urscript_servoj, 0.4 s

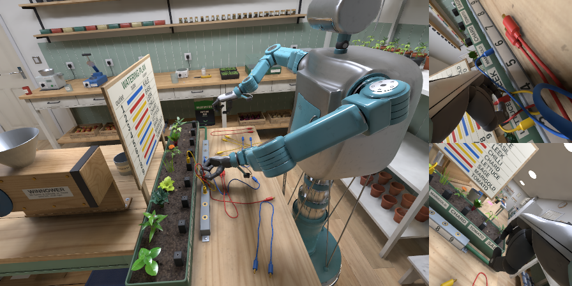R joints 104 85 -126 135 7 -49 89, 444 -332 175, 36 0 -93, 93 0 36, 12, tips 17 28 106, 18 66 108, 6 44 74. L joints 74 11 -122 91 -12 -83 45, 545 69 75, 76 56 -32, -60 80 -3, 2, tips 16 -34 107, 18 -57 108, 6 -46 62. Torso joints 380. Base. Camera 479 717 652, 1 -84 -54, -100 3 -7
servoj([1.8110, 1.4768, -2.2069, 2.3567, 0.1148, -0.8610, 1.5483]) # right
rq_move(223) # right
set_thumb([0.017, 0.028, 0.106]) # right
set_index([0.018, 0.066, 0.108]) # right
set_middle([0.006, 0.044, 0.074]) # right
servoj([1.2909, 0.1923, -2.1255, 1.5849, -0.2164, -1.4571, 0.7920]) # left
rq_move(251) # left
set_thumb([0.016, -0.034, 0.107]) # left
set_index([0.018, -0.057, 0.108]) # left
set_middle([0.006, -0.046, 0.062]) # left
set_torso([0.380])
set_base([0.000, 0.000, 0.0000])

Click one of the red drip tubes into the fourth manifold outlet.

rq_move(222) # right
set_thumb([0.017, 0.027, 0.107]) # right
servoj([1.2448, 0.2032, -2.0976, 1.5651, -0.2973, -1.4617, 0.8120]) # left
rq_move(255) # left
set_thumb([0.018, -0.045, 0.101]) # left
set_index([0.020, -0.046, 0.103]) # left
